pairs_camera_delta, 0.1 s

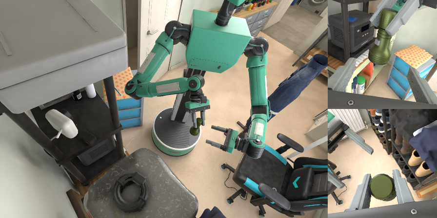R 175 76 872, 13 96 25, -94 20 -29, 34. L 243 131 901, -89 -27 37, 45 -69 57, 85. Camera 2021, 13 -57 -81

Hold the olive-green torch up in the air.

R: position x=+15 y=+0 z=-6 rotation rx=-0.6 ry=-0.1 rz=+0.0 grip=-10 | L: position x=+0 y=+0 z=+0 rotation rx=+0.0 ry=+0.0 rz=-0.1
